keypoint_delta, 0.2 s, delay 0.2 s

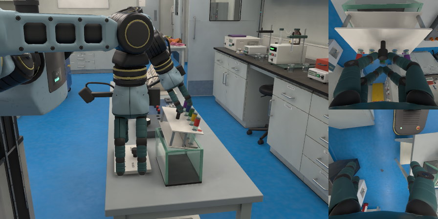R -60 262 532, 0 100 0, -6 0 100, 112, tips 19 -66 131, 19 66 131, -19 66 131, -19 -66 131. L 65 297 938, 45 88 16, -17 -9 98, 16, tips 18 15 130, 19 -17 131, -19 -5 130, -19 6 130. Base. Camera 540, 0 32 95, 100 0 0

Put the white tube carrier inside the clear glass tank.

R500500500500500500500500500 L499510518504504467499498496t500487495i500518492m500517491r500483491
